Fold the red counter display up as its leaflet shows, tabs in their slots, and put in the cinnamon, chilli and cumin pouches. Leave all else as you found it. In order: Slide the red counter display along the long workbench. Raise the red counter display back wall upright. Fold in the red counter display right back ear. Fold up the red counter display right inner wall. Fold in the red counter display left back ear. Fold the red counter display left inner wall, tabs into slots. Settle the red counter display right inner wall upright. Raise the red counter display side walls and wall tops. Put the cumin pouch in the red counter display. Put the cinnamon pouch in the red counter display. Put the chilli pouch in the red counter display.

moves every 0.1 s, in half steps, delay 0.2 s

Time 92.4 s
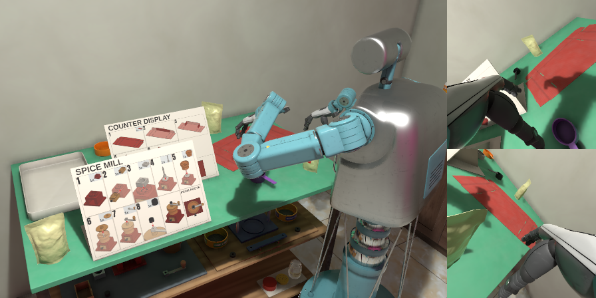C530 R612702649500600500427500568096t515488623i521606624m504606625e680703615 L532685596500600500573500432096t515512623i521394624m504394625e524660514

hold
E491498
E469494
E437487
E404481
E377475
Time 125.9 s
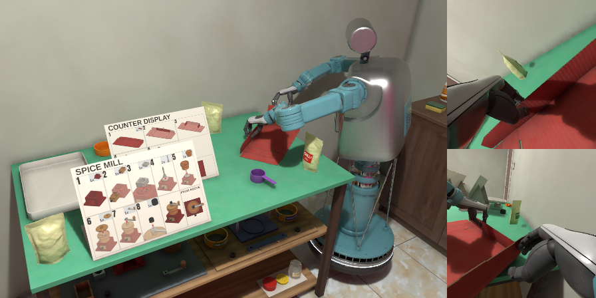C530 R583709730481586453402481504040t515519624i522574625m504574625e672669802 L540722677479597509590523463000t514459623i520449626m505448625e569659593

R476506472542424508500
R478510484526436507500
R480514490516444507500
R482518489512442508500e476566480
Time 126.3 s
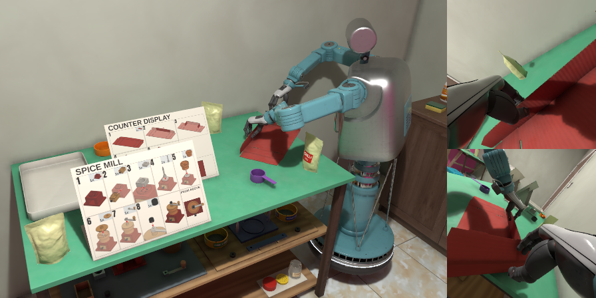C530 R578710724493598481417483447039t515519624i521573625m504574625e654649794 L540722677479597509590523463000t514459623i520449626m505448625e569659593

R482526491508434509500i500503501e478606474
R483532497504432509500e476602462
R489524498500452508500i499503501e481560469
R496512499
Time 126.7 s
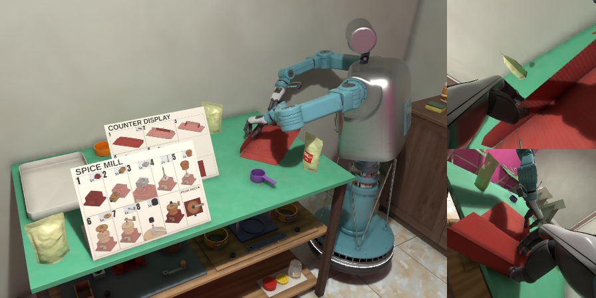C530 R574714722494599485449484416039t515519624i522573625m504574625e648659789 L540722677479597509590522463000t514459623i520449626m505448625e569659593

Ri500500499
R498504502502500500500i500499499m500502500
hold
hold
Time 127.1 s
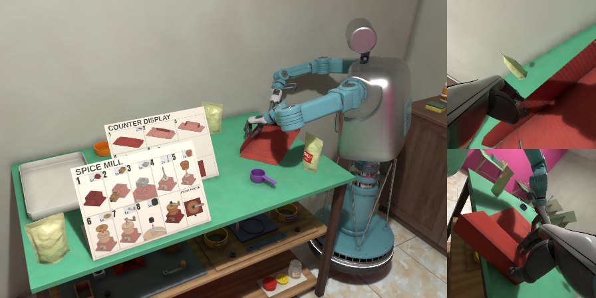C530 R573715722493598484462482409040t515519624i521575625m504573625e646667785 L540722677479597509590522463000t514459623i520449626m505448625e569659593

R498504500500500500500
R501508496498502500500t500505500i500496500m500496500
R510520490493504504500
R516528487494506501500i500496500
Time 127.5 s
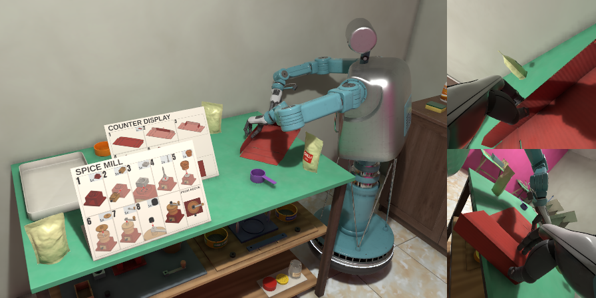C530 R573716722493598484463482409040t515519624i521574625m504574625e646667785 L540722677479597509590522463000t514459623i520449626m505448625e569659593

R511528492505504497500t500504500i500496500m500496500
R502522500519502492500t500503500i500496500m500501500
R500520502522500489500t500503500i500496500m500502501
R501518506522500489500t500503500i500501500
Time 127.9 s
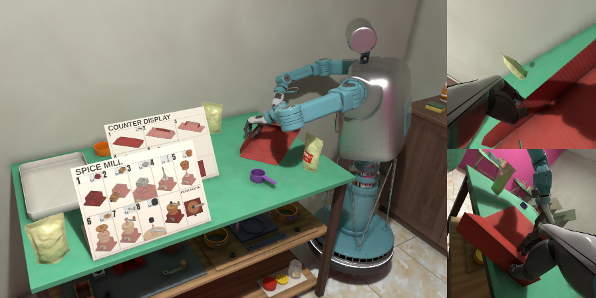C530 R576720720493599485460483410030t515525624i521569625m504570624e647669786 L540722677479597509590522463000t514459623i520449626m505448625e569659593

R502516508522500489500t500504500
R502514508522500489500
R502512510519500492500t500504500
R502508508513500495500t500503500i500501500e490480492
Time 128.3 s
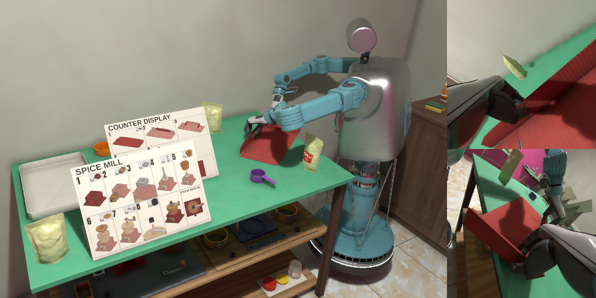C530 R576723722500600500459500409028t515529624i521570625m504572625e643664783 L540722677479597509590522463000t514459623i520449626m505448625e569659593

R501504506t500503500
Rt500503500
Rt500503500
Rt500503500i500500501
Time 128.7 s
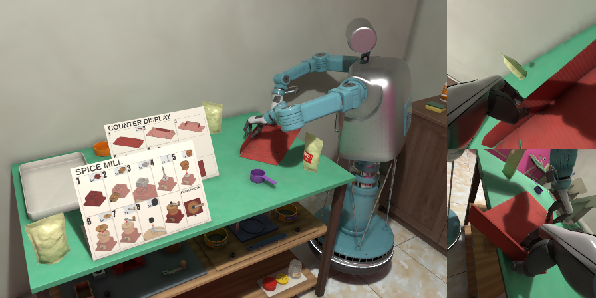C530 R577724723503600508459509409025t515533624i521573625m504573626e641661781 L540722677479597509590522463000t514459623i520449626m505448625e569659593

Rt500503500i500500501
Rt500503500i500499500
Ri500499499
Rt500503500
hold
Rt499503500
Rt499503500i500500501
R498502500i500500501
R495502497t500503500i500499500
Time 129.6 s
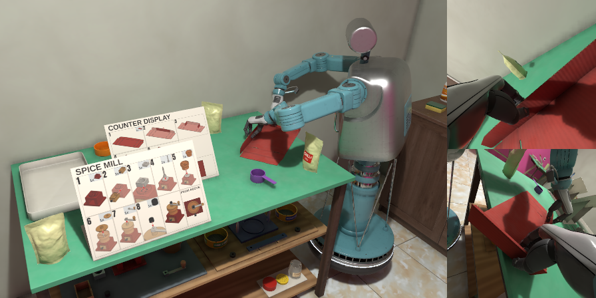C530 R577724723503600508459509409020t516539624i521574625m504573626e641661782 L540722677479597509590522463000t514459623i520449626m505448625e569659593

R494502493t500501499i500496499m500498499
R495502495496500501500t502512494i500489497m500494498
R498502498490500502500t503524488i499483495m500491497
R499500504483500507500t504531485i499482495m500491498
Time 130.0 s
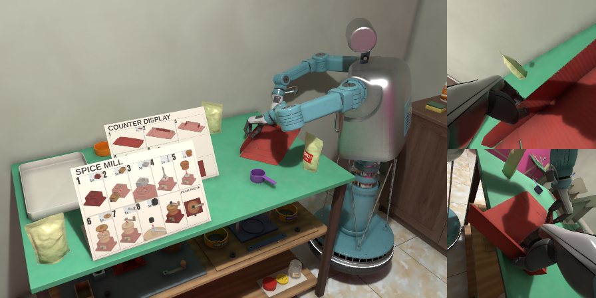C530 R577724723503600508459509409018t515540625i521573626m504573625e640661781 L540722677479597509590522463000t514459623i520449626m505448625e569659593

R501498504478500511500t504529486
R501498504472500512500
R501500504470500512500t504526487m500493498
R499500504470500514500t503524487m500493497
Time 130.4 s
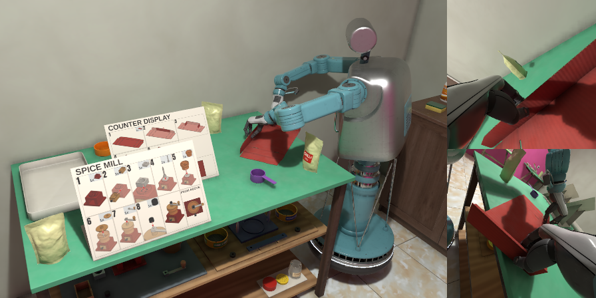C530 R577725723499600498459498409011t515543623i521568625m504569625e644665784 L540722677479597509590522463000t514459623i520449626m505448625e569659593

R498498502472500514500
R496498499482500510500t503521489
Rt502521489i500488496m500496499
Rt502520490
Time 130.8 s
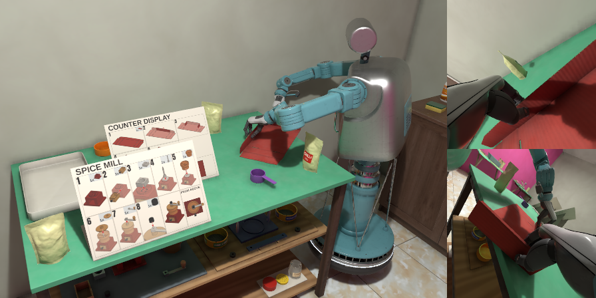C530 R577725724491597478460476411001t516548621i520564624m504565623e652674788 L540722677479597508590522463000t514459623i520449626m505447625e569659593

hold
hold
R494496493504500497500t501514493i500492498m500498499
R494498493509500496500t500510496i500495499m500499500
R493498493515500495500t499507497i500497499m500501500e476466495
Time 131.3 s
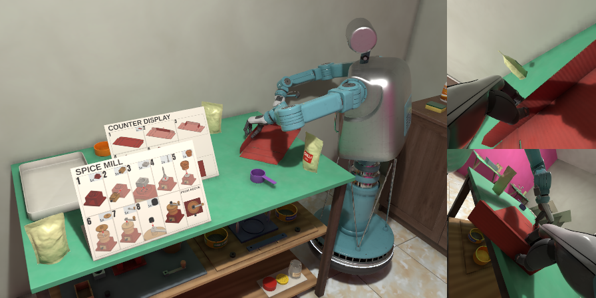C530 R577725724489596476460473412001t516548621i521564624m504565624e653676788 L540722677479597508590522463000t514459623i520449626m505447625e569659593

R494500491521500492500t499505498i500499499
R492500491524500489500t499504499i499500500m500502501
R494502491524500489500t498503499
R494504493515500493500t498503499i500501500
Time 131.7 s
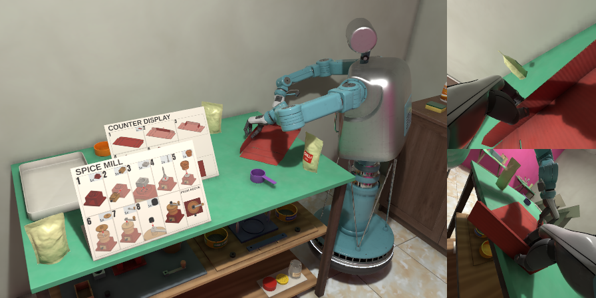C530 R577725724494599488459487410003t516547622i521565624m504566624e649670787 L540722677479597508590522463000t514459623i520449626m505447625e569659593

Rt498503499
Rt501504499m500501500
Ri500499500m501500500
Rm500499500
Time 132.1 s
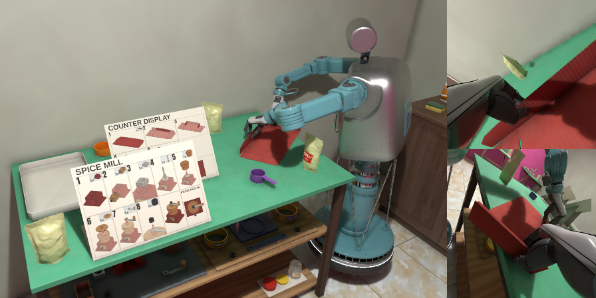C530 R577726724499600497459496409006t515545623i521566624m504567625e645666785 L540722677479597509590522463000t514459623i520449626m505447625e569659593

Rm500499500
Ri500499500
R496500491500504500500 L496516499499506496500
R498496480500514500500 L480510502497514496500
R498496470500524500500 L466506505497522496500
R497498466500528500500t500506498 L459506508500528498500t505473487m500511495
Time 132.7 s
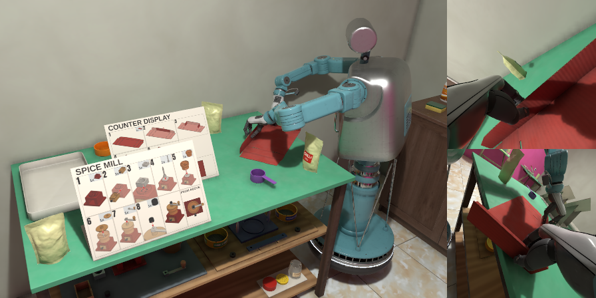C530 R577725723499600497457497410007t516544624i521564624m504567625e645666785 L539722677480598509589522460000t514459623i520449626m505448625e569659593

R496498472500522500500 L467506507502524500500
L482506504
Rt500506498
hold
